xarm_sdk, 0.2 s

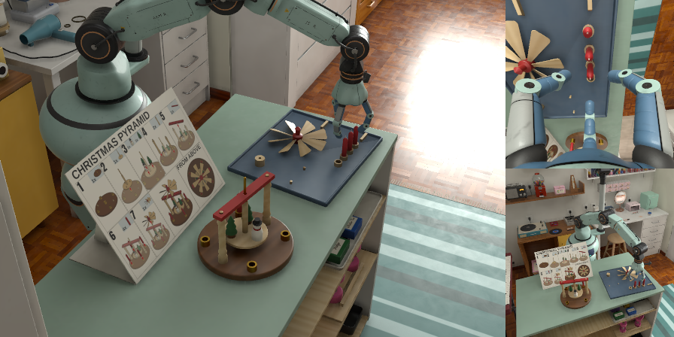R 619 203 113, -1 0 -100, 79 -62 0, 62, tips 0 -39 147, 33 20 147, -34 20 147. Base. Camera 1097 -1313 1114, -36 72 -59, 89 45 0
arm.set_servo_cartesian([619.4, 202.5, 113.2, -179.7, 0.3, 51.8])
arm.set_gripper_position(369)
arm.move_thumb(0.0, -39.1, 146.5)
arm.move_index(33.3, 19.5, 146.5)
arm.move_middle(-33.6, 19.6, 146.5)
base.move(0.0, 0.0, 0.0)

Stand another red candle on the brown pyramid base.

arm.set_servo_cartesian([620.0, 203.7, 110.9, -179.8, 0.0, 51.9])
arm.set_gripper_position(373)
arm.move_thumb(0.0, -39.5, 146.1)
arm.move_index(33.6, 19.8, 146.6)
arm.move_middle(-33.9, 19.9, 146.7)
base.move(0.0, -0.2, 0.0)
